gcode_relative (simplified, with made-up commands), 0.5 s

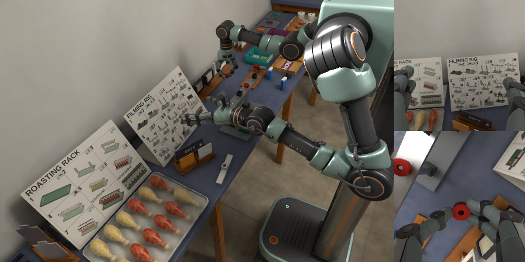R 585 -243 195, -1 3 -100, 83 56 1, 17, tips 0 -17 145, 12 18 146, -12 16 146. L 453 238 383, 98 -7 -18, -9 -99 -11, 126, tips 0 75 145, 12 -74 147, -12 -74 147. Base. Camera 18 847 1000, 43 -58 -69, -86 -51 -11

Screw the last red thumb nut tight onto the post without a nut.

T1 G91 G1 X31.6 Y52.1 Z24.4 A-0.7 B-0.4 C-6.8 S1.3
T1 M100 (thumb) 0.0 -0.7 1.1
T2 G91 G1 X0.2 Y0.8 Z-0.2
